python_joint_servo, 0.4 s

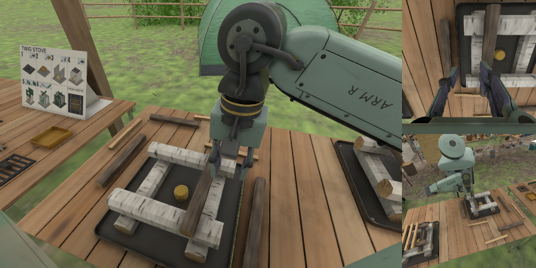R joints 51 111 -46 128 -44 106 -98, 459 102 173, 0 1 -100, -18 98 1, 44. Torso joints 518. Base. Camera 230 42 458, 67 38 -64, 49 -87 0
arm.servo_j([0.892, 1.944, -0.798, 2.235, -0.772, 1.856, -1.707])
arm.gripper.move(0.044)
torso.move(0.518)
base.move(0.000, 0.000, 0.000)

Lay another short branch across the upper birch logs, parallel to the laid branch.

arm.servo_j([1.184, 1.858, -0.883, 2.382, -0.862, 1.790, -1.923])
